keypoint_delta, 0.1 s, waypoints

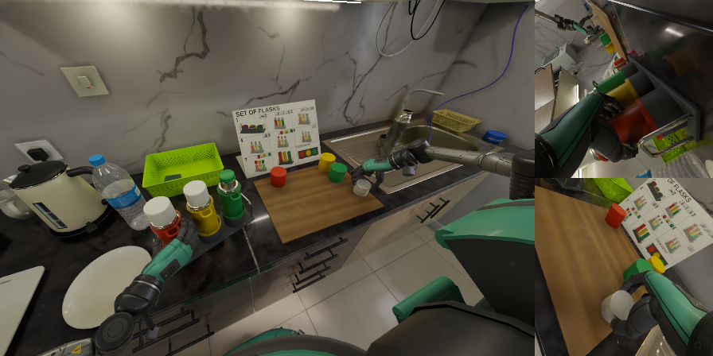R 402 502 525, 0 100 0, -82 0 57, 51, tips 15 14 124, 24 80 125, 6 80 125, -10 40 64, -21 39 58. L -252 447 262, -49 17 85, -87 -1 -50, 61, tips 15 -9 124, 21 -84 125, 4 -85 125, -13 -85 122, -28 -84 109. Base. Head -23 40. Camera 553, 1 67 74, 100 -1 0

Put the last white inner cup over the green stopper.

R461470489486500511510500493t500512499i499492500m500494499r500500496l501501497 L500499501513502507486500492t502468495i500516498m500507499r501505500l500502501 B500500500 E499499
